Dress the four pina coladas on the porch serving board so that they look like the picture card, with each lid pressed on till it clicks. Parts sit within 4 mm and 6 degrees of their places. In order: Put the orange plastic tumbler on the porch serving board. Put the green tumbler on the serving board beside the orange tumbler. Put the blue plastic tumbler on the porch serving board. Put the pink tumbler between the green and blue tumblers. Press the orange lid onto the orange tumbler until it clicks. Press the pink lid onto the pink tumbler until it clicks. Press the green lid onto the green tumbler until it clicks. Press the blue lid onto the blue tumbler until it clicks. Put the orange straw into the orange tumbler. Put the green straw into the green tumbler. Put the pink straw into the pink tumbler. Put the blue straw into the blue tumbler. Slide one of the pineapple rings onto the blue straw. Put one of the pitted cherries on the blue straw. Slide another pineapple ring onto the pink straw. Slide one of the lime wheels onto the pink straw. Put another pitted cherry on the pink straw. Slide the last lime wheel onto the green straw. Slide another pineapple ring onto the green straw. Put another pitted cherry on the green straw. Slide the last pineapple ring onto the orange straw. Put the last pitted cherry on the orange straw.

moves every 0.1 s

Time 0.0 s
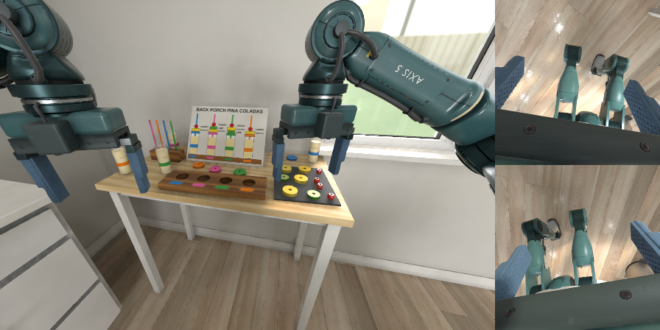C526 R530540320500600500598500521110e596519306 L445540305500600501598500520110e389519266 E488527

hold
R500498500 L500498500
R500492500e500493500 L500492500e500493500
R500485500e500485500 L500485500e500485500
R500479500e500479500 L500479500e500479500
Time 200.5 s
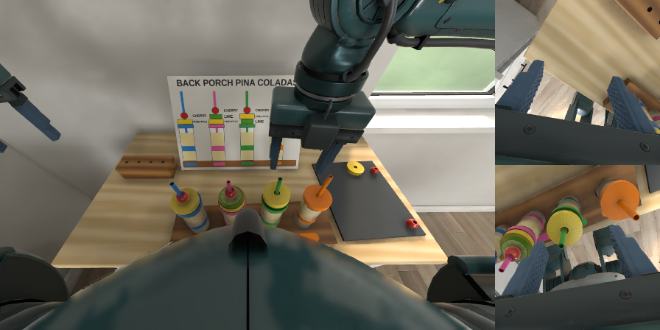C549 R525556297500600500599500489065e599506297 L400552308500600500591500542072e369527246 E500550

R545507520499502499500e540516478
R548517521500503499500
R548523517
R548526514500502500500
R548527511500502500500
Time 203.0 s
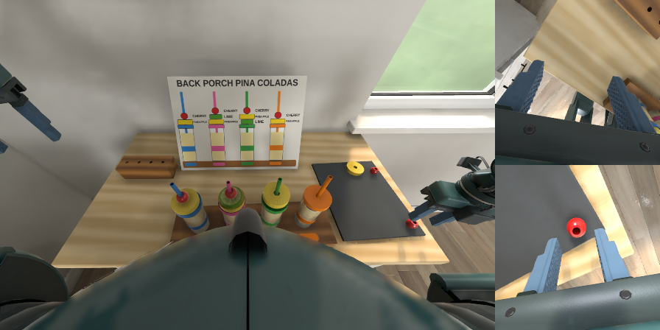C549 R615605293500600500597500474038e636539221 L400552308500600500591500542072e369527246 E500550

R500525501
R500522501
R500515500
R500507500
hold
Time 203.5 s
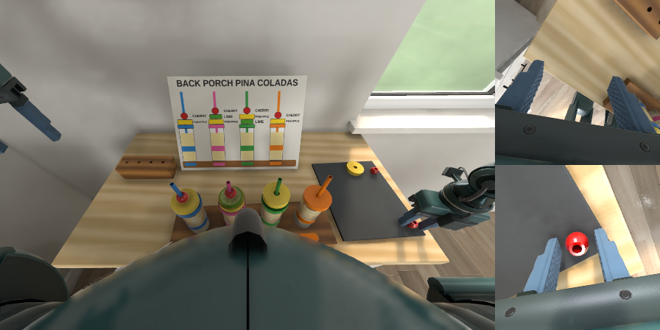C549 R615614294500600500597500474038e636538224 L400552308500600500591500542072e369527246 E500550

R500500500
hold
R500500500500500500479
hold
hold
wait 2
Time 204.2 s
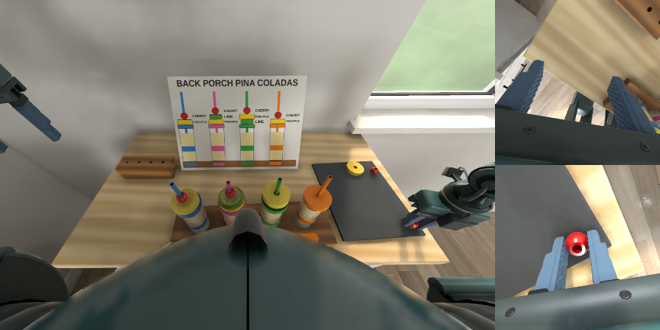C549 R615614294500600500597500474023e636538224 L400552308500600500591500542072e369527246 E500550

hold
R500499500
R500494500
R498487501
R490477505
R481470510
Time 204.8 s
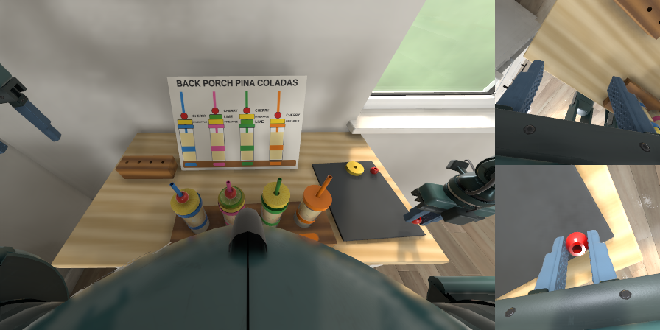C549 R612607295500600500597500474023e636538224 L400552308500600500591500542072e369527246 E500550

R470469515
R462471519
R458471520
R457471519
R457472516
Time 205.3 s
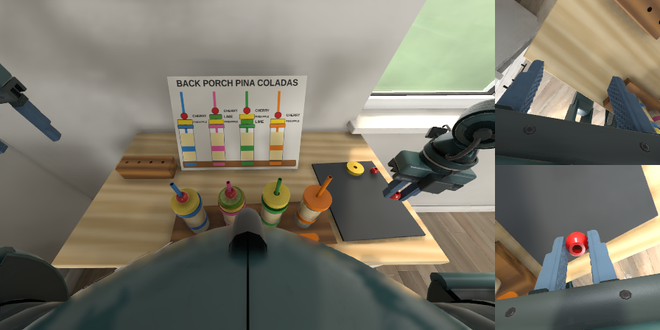C549 R591591304500600500597500474023e637536242 L400552308500600500591500542072e369527246 E500550

R457472514
R456472511e491484542
R455471509e487482544
R455470506e484480542
R455471503500500500500e481481541
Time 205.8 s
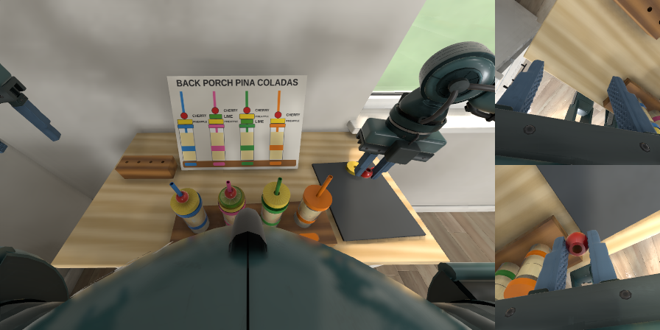C549 R567575309500600500597500474023e631527265 L400552308500600500591500542072e369527246 E500550

R455471500e479479538
R455472497
R455471494
R455471491
R456472488
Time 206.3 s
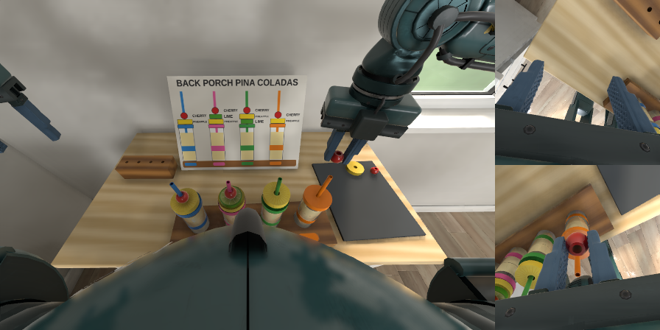C549 R543559305501600500597499474023e617515285 L400552308500600500591500542072e369527246 E500550

R456473485e467472522
R457476483e465471518
R458481482
R465494485
R474507489
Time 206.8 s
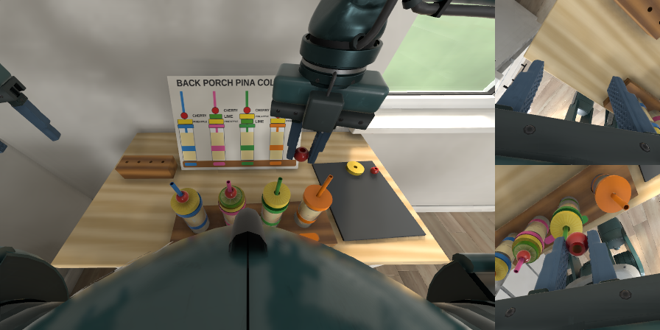C549 R522551296501600500597499474023e599502295 L400552308500600500591500542072e369527246 E500550

R485514494
R494514498
R499508500501500501500
hold
hold
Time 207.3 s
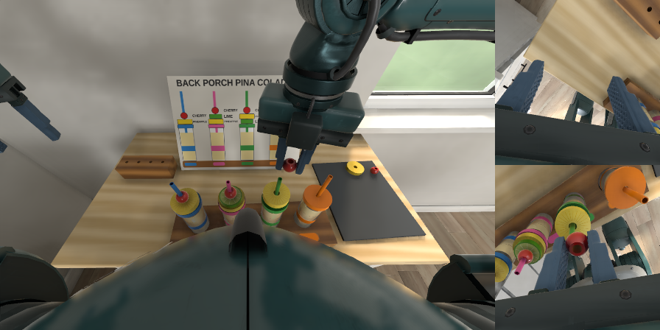C549 R520555295500600500597500474023e595504297 L400552308500600500591500542072e369527246 E500550

R500500500
R499501499
R495502497
R492504495
R492508495
R495512497
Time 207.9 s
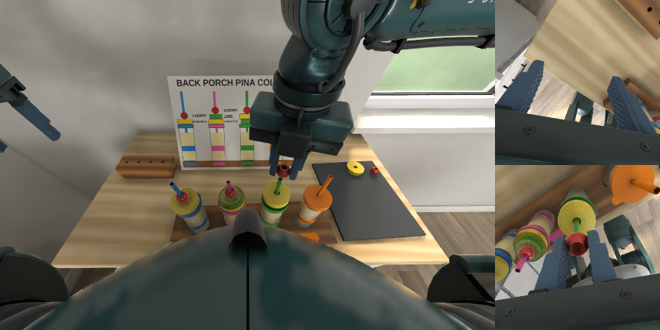C549 R517558293500600500597500474023e593503299 L400552308500600500591500542072e369527246 E500550

R498515499
R499517500e499504503
R500523499
R501528499
R501524499
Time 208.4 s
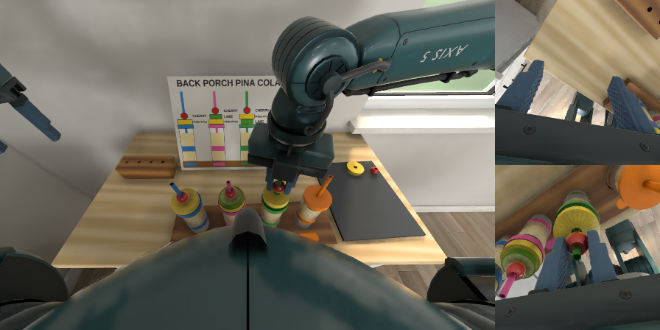C549 R517570293500600500597500474023e591508301 L400552308500600500591500542072e369527246 E500550

R500515500
R500507500
hold
hold
hold
R500501500500500500515
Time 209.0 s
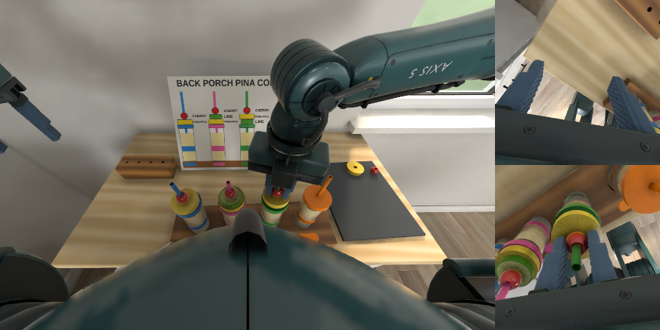C549 R517573293500600500597500474023e591510302 L400552308500600500591500542072e369527246 E500550

hold
hold
hold
R500499500
R500494500
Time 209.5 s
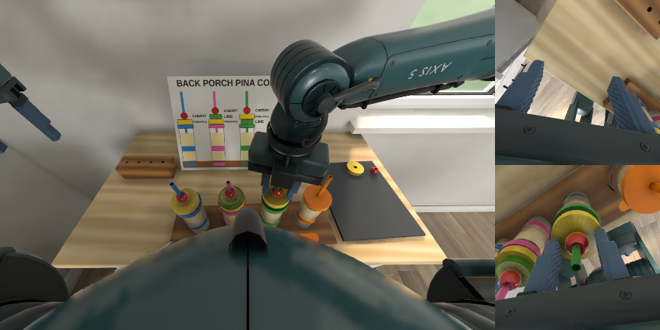C549 R517573293500600500597500474038e591510302 L400552308500600500591500542072e369527246 E500550

R500486500500501500500
R500473500500502500500
R503463502500503500531e504481489
R509459506500505500500
R518464510499506500500
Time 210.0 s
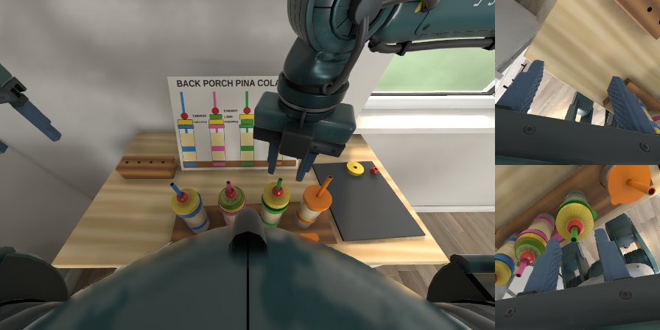C549 R519556295500600500595500468038e594503298 L400552308500600500591500542072e369527246 E500550

R529479517499507500500
R537495522500508500500
R541510525500508499500
R541520525500508499500e531519482
R540526525500507500500
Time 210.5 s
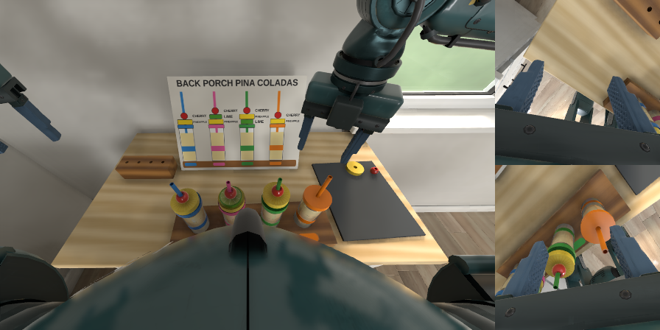C549 R537557306500600500590500456069e610510289 L400552308500600500591500542072e369527246 E500550

R539529524500506500500
R538530523500506499500
R538530523501506499500
R537530523501506500500
R538531523500506500500
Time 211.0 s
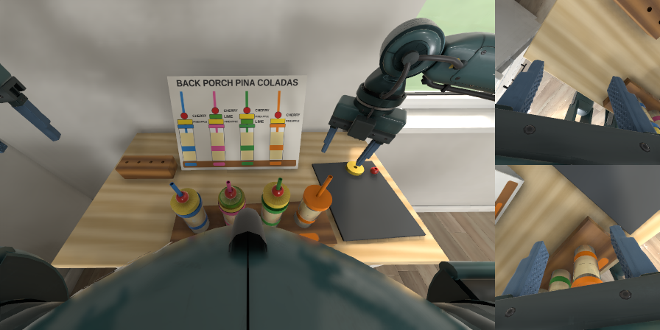C549 R560574320500600500584500445069e623522280 L400552308500600500591500542072e369527246 E500550

R538531523500506499500
R538530523500506499500e509510488
R537530523501506500500
R537530523501506500500
R538530523500506500500
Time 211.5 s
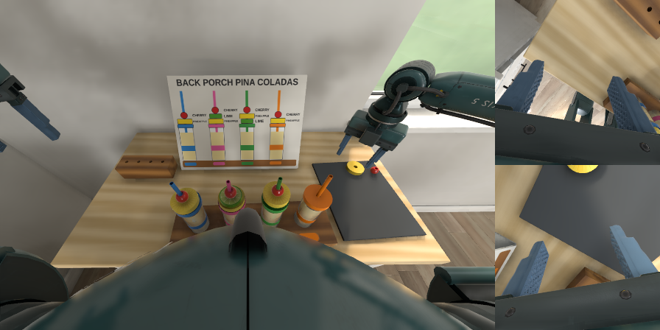C549 R580590333500600500577500436069e627529274 L400552308500600500591500542072e369527246 E500550

R538530523500506500500
R534528521501506500500
R530524518501505499500
R521517514500503499500
R513510509500502500500
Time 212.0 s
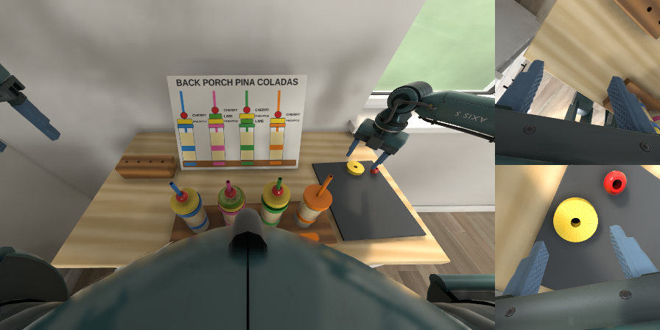C549 R595603342500600499572499430069e627534275 L400552308500600500591500542072e369527246 E500550

R506505504
hold
hold
hold
hold
R499504500
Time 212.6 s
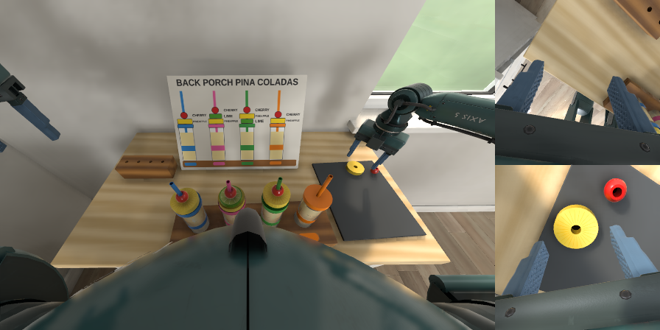C549 R596604343500600500571500430069e627534275 L400552308500600500591500542072e369527246 E500550

R499510500
R499518500
R499522501
R500519501
R500513500
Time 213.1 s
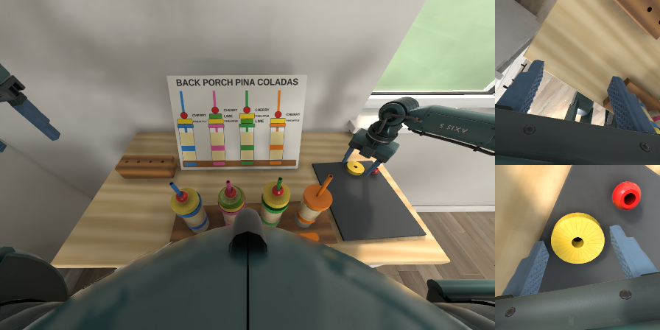C549 R596613343500600500571500430069e626537277 L400552308500600500591500542072e369527246 E500550

R500506500
R500502500
hold
hold
R500500500500500500477
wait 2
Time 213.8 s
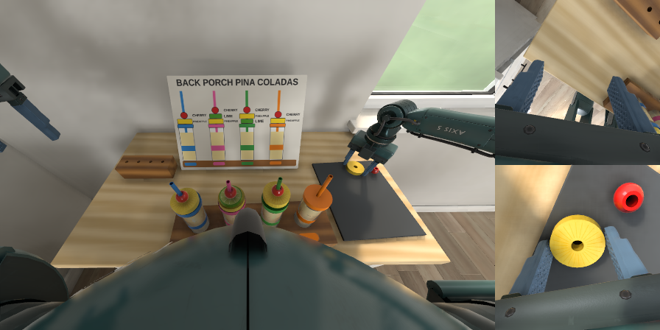C549 R596614343500600500571500430055e626537277 L400552308500600500591500542072e369527246 E500550

hold
hold
hold
R500497500
R500491500500500500493e501494499
R497482498500500500504e503491496
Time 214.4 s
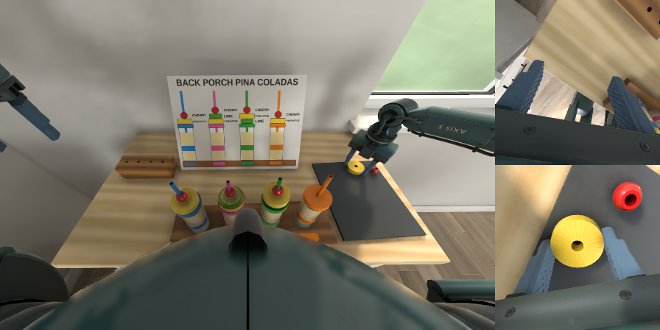C549 R596613343500600500571500430053e626536277 L400552308500600500591500542072e369527246 E500550

R493471493500499500500e503489494
R487465487500498500500
R479463480500498500500
R474464475500497500500
R471467472500497500500
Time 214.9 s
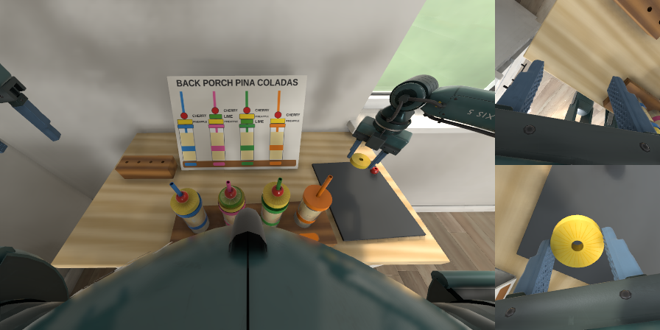C549 R587595335500600501574500432053e629531272 L400552308500600500591500542072e369527246 E500550

R469469471499497500500
R469470471499497500500
R469470470499497500500
R469470470499497500500
R468469471500497501500e496486504
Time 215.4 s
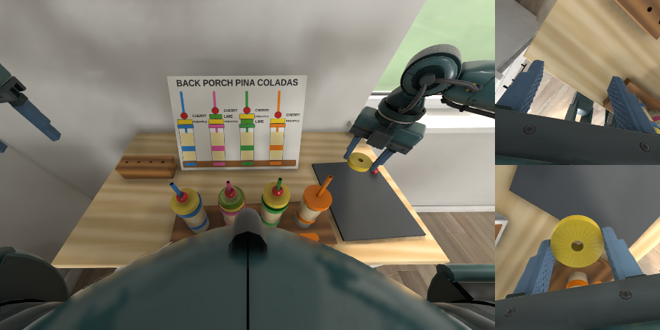C549 R571578319501600500577500436053e629527270 L400552308500600500591500542072e369527246 E500550

R468469471500497501500e494483506
R468470470499496500500
R468470470499497500500
R470471472499497501500
R472473474499497501500
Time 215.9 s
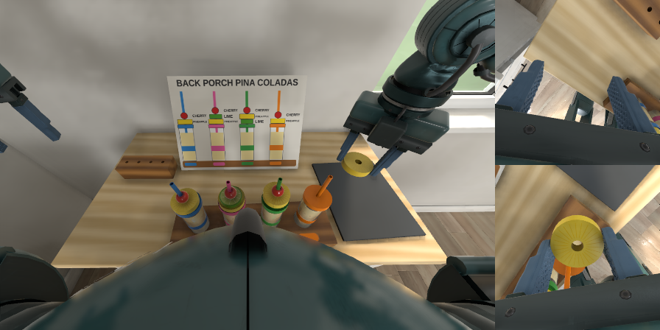C549 R555562303500600501581500441053e625518275 L400552308500600500591500542072e369527246 E500550

R478479480
R485486487500499500500
R492493493500499500500
R497497497
hold
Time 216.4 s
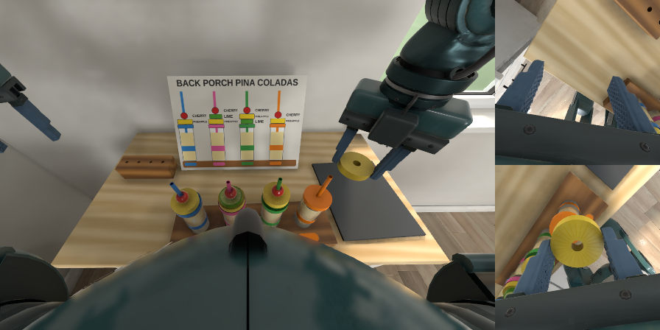C549 R548555296501600500582500443053e621512278 L400552308500600500591500542072e369527246 E500550

hold
R493501499
R486501498
R481502497e487490512
R481504497e486490512
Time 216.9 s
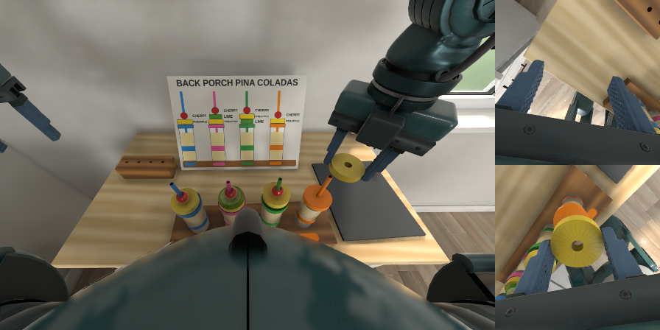C549 R543556295501600500582500443053e617510282 L400552308500600500591500542072e369527246 E500550

R486507498
R493509499
R498512500
R500516500
R500523500
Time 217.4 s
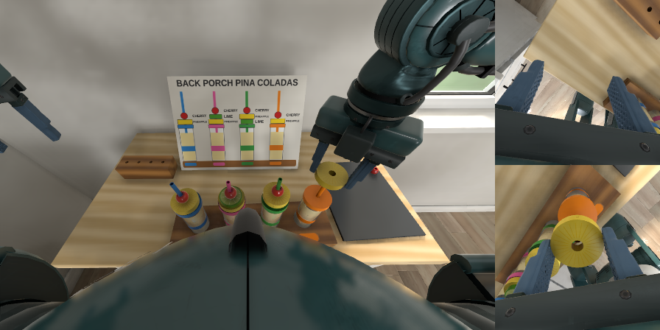C549 R540562295500600500582500443053e614510285 L400552308500600500591500542072e369527246 E500550

R500529499
R500531499
R500529500e500510504
R500521500
R500514500
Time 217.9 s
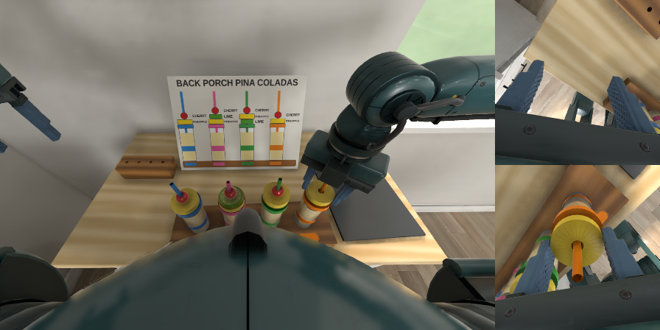C549 R539576295500600500582500443053e614516288 L400552308500600500591500542072e369527246 E500550

hold
R500502500
hold
hold
R500500500500500500516
hold
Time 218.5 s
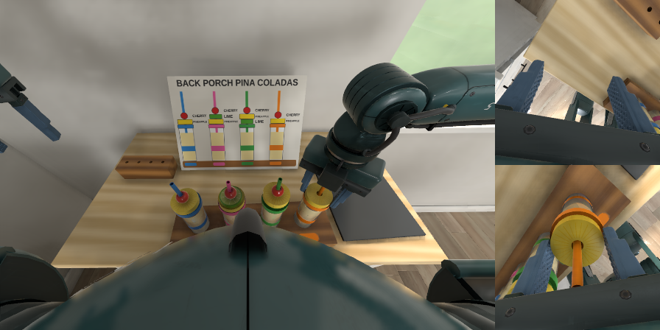C549 R540578295500600500582500443060e615517288 L400552308500600500591500542072e369527246 E500550

hold
hold
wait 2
R500496500
R500491499
R500480500500499500500
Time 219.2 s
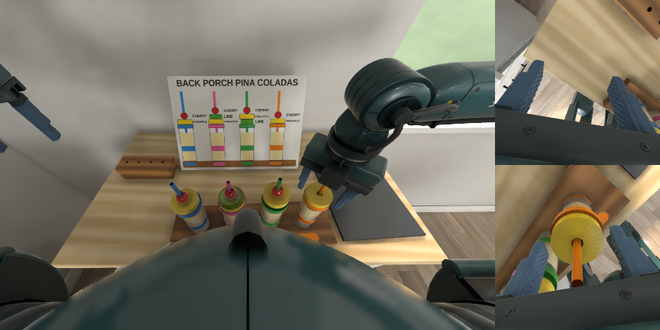C549 R539576294500600500582500443069e615517288 L400552308500600500591500542072e369527246 E500550

R500468500
R503464502500499500500
R509468505500498500500
R519480511500497500469
R529495518499495500500e519509480
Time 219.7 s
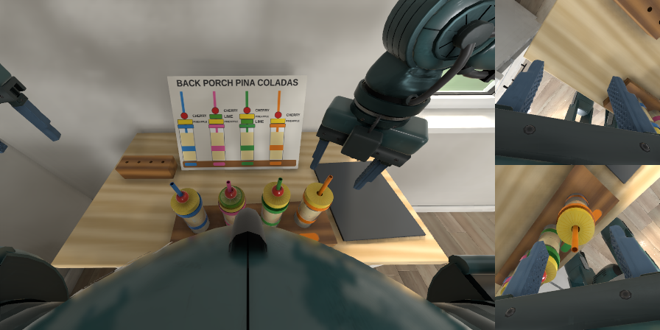C549 R544561297500600501584500446066e618513283 L400552308500600500591500542072e369527246 E500550

R537509522499495500500
R540519524500495500500
R541525524500495499500
R540526525500494499500
R540527525500494500500
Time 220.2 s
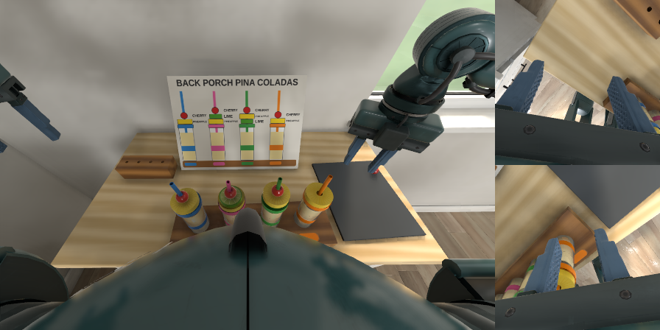C549 R564570310500600499589500454038e628524271 L400552308500600500591500542072e369527246 E500550

R540527525501495500500
R540527524501495500500
R539527524501495499500e505506489
R539527525500495499500e503505494
R539527525500495500500
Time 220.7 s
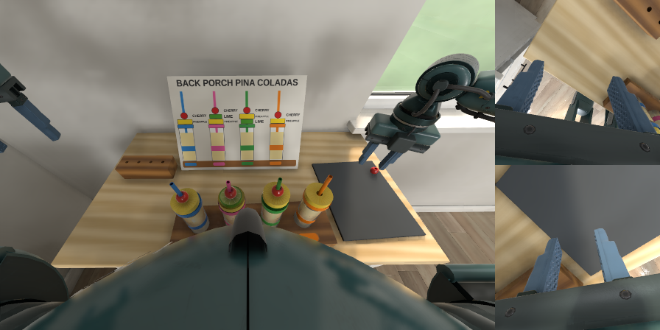C549 R585585323500600500593500463038e632530264 L400552308500600500591500542072e369527246 E500550

R540527524501495500500
R540527525501495500500
R538526524501495500500
R534524522500495499500
R527518517500496499500
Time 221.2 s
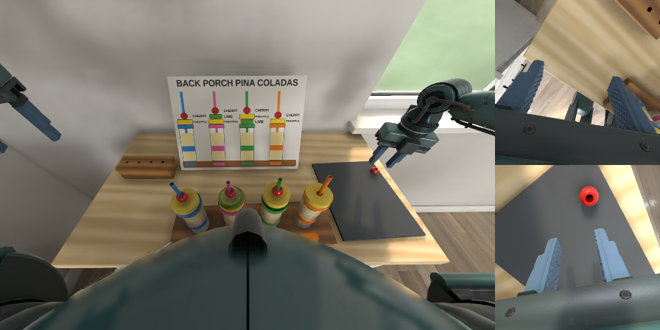C549 R606599336500600499596500472038e632534266 L400552308500600500591500542072e369527246 E500550

R517512512
R509507507501499500500
hold
hold
hold
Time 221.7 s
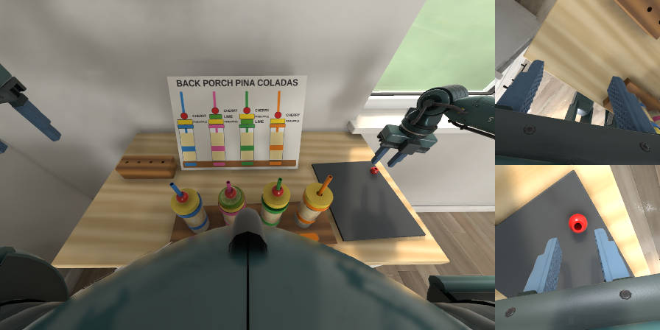C549 R611602339500600500597500475038e631535267 L400552308500600500591500542072e369527246 E500550

hold
R501505501
R501512502
R501521502
R501525502
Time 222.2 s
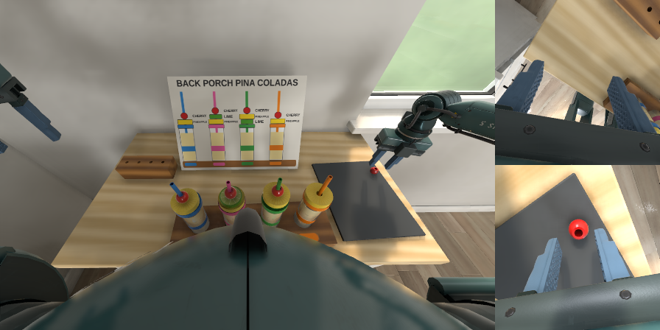C549 R611607340500600500597500474038e630536269 L400552308500600500591500542072e369527246 E500550

R501522500
R501514500
R500507500
hold
R500500500
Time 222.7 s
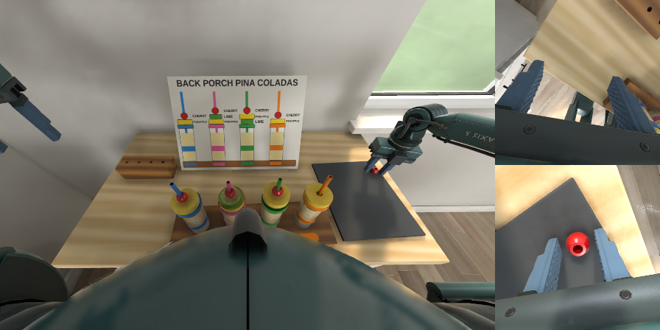C549 R611614340500600500597500474038e630538270 L400552308500600500591500542072e369527246 E500550

hold
hold
hold
R500500500500500500480
hold
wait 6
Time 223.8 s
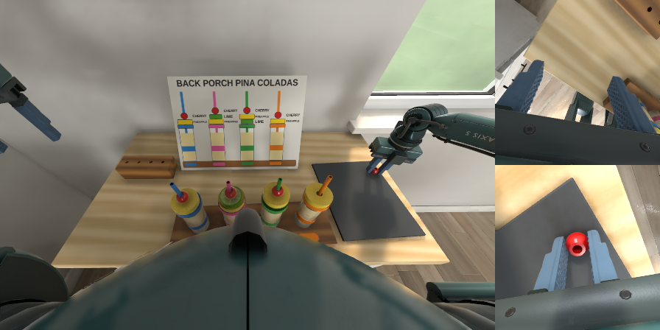C549 R611614340500600500597500474024e630538270 L400552308500600500591500542072e369527246 E500550

R500497500
R500491500500500500493e501494500
R497482498500499500504
R491471495
R482466489500499500500
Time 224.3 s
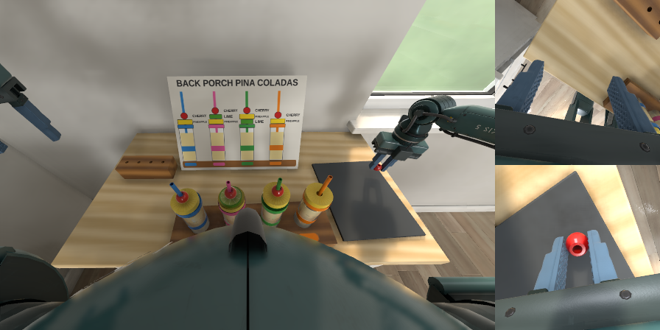C549 R610607339500600500597500475024e631535268 L400552308500600500591500542072e369527246 E500550

R473465484500498500500
R466468480500497500500
R463471478499497500500
R461473477499497500500
R460473477
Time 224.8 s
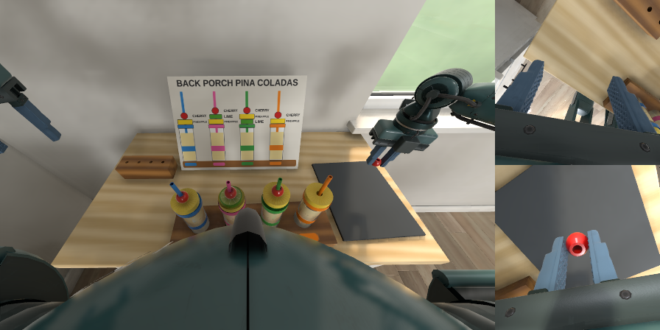C549 R592590329500600501598500480024e632532264 L400552308500600500591500542072e369527246 E500550

R460474476499498501500
R461474476499497501500e497487505
R461474477500497500500e495485509
R460473477500497500500e492486514
R460474477499497500500
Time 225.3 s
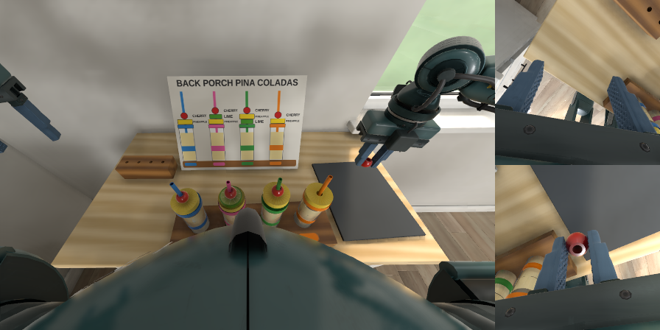C549 R571575316500600501599500484024e630526268 L400552308500600500591500542072e369527246 E500550

R461474477499497500500
R461474477500497501500
R460473477500497501500
R462475478
R465477480499498500500
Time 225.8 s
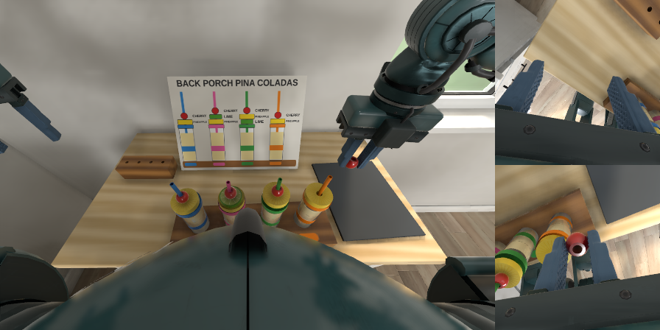C549 R551561303500600501599500489024e622516279 L400552308500600500591500542072e369527246 E500550

R472482484499498500500e482480515
R482488489499498501500e488486508
R490494494
hold
hold
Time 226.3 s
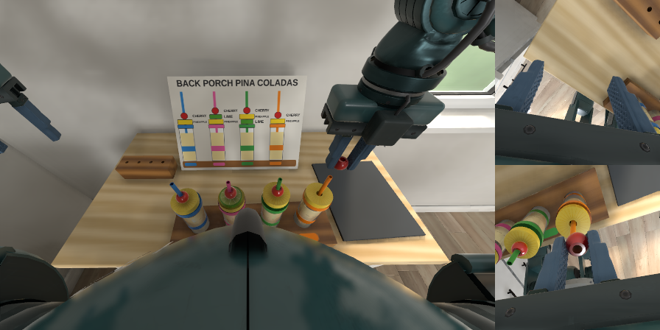C549 R542556297500600500600500492024e616510284 L400552308500600500591500542072e369527246 E500550

hold
R500500500
R498500498
R495502495
R494505494
R496508496
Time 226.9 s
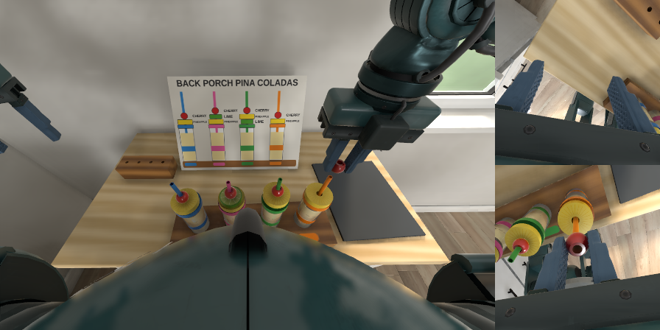C549 R541557296500600500600500492024e615510284 L400552308500600500591500542072e369527246 E500550

R498511498
R499512499
R499516499
R500522499
R500525500501500500500
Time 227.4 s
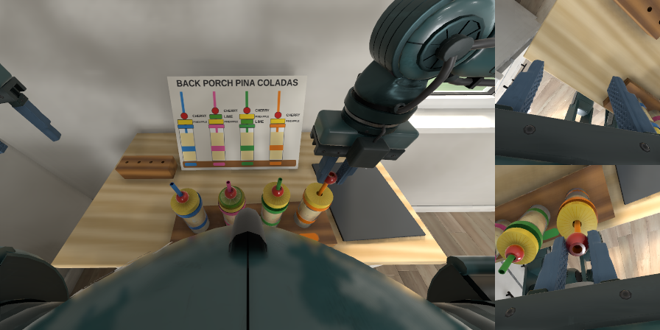C549 R540565295500600499600500492024e615513286 L400552308500600500591500542072e369527246 E500550

R500526500e501507502
R500522500e500506502
R500515500
R500509500
R500504500
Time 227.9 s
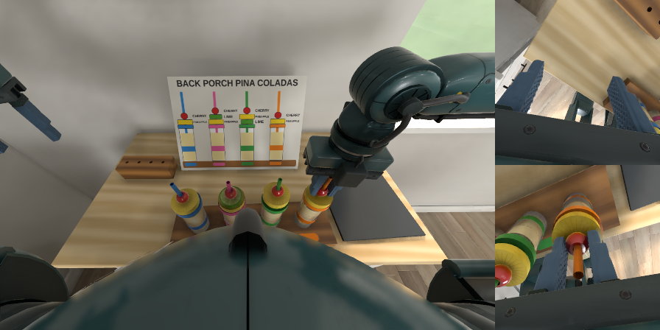C549 R540575295500600500600500492024e615517287 L400552308500600500591500542072e369527246 E500550

hold
hold
R500500500500500500515
hold
hold
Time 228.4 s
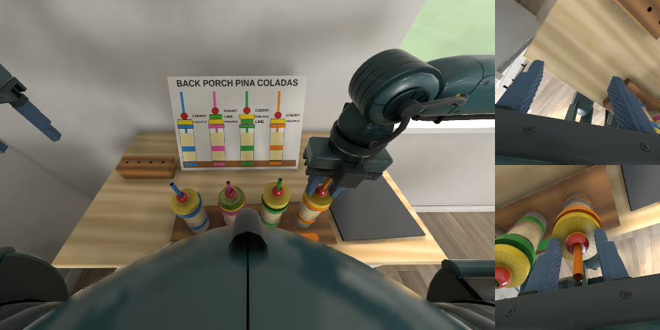C549 R540575295500600500600500492039e615517287 L400552308500600500591500542072e369527246 E500550

hold
R500497500
R500491500500501500500
R500479500
R501466500500502500500
